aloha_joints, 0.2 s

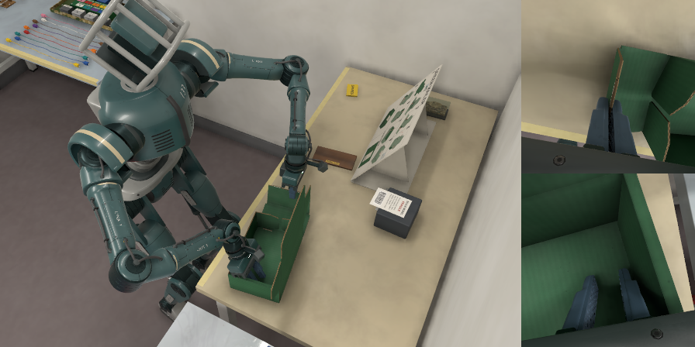R joints 72 39 -106 108 37 -65 79, 475 -149 28, 47 -1 -88, 12 -99 7, 26. L joints 72 42 -87 105 77 -78 72, 434 141 91, 1 -11 -99, 16 -98 11, 3. Torso joints 412. Base. Camera 879 -731 1361, -35 54 -77, 86 51 -4
[1.250, 0.736, -1.520, 1.837, 1.336, -1.368, 1.263, 0.02, 1.264, 0.685, -1.856, 1.888, 0.645, -1.142, 1.387, 0.24, 0.412, 0.000, 0.000, 0.000]

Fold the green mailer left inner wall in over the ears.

[1.326, 0.581, -1.552, 1.776, 1.332, -1.558, 1.353, 0.00, 1.253, 0.688, -1.858, 1.883, 0.628, -1.122, 1.396, 0.24, 0.412, 0.000, 0.000, 0.001]
